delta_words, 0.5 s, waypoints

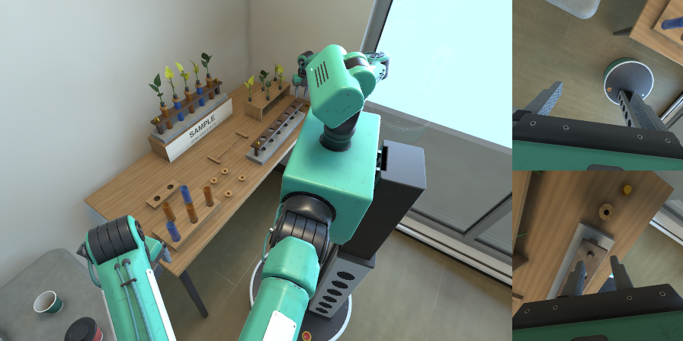R 256 850 1329, -1 100 0, 100 1 9, 40. L -239 630 212, 0 100 0, 35 0 94, 110. Base. Camera 1852, 0 75 66, 100 0 0

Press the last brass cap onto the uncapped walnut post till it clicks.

R right 66 down 42 away 94 cw 6 L right 0 B500500500
